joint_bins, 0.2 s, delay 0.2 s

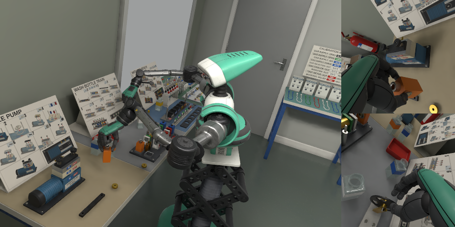R joints 106 59 -106 78 129 -63 -66, 560 -274 118, 0 0 -100, 27 96 0, 13, tips 15 33 124, 23 60 126, 6 61 125, -10 40 66, -22 39 60. L joints 97 69 -83 118 53 -95 64, 501 332 182, -10 23 -97, -91 -41 0, 15, tips 15 -25 124, 15 -66 125, 7 -45 63, -10 -43 56, -22 -42 51. Torso joints 227. Base. Camera 192 1348 882, 6 -91 -42, -98 -14 17

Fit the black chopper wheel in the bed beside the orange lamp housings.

125 127 128 127 128 130 127 34 128 128 128 128 128 128 128 128 128 128 128 128 128 128 128 128 128 128 128 128 128 128 0 128 128 128 128 128 128 128 128 128 128 128 128 128 128 128 128 128 128 128
